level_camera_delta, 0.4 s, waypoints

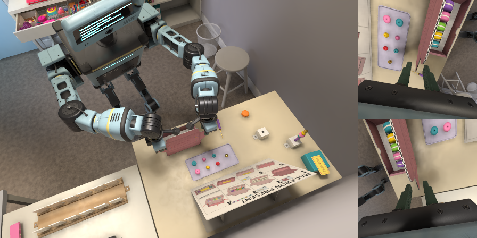R -134 854 335, 1 100 1, 34 1 -94, 28. L 70 857 412, 0 100 -1, -36 1 93, 28. Base. Camera 1752, -5 87 48, 100 6 0

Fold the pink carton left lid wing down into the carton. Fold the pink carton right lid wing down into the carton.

R499518500500501500500 L500517500 B500500500
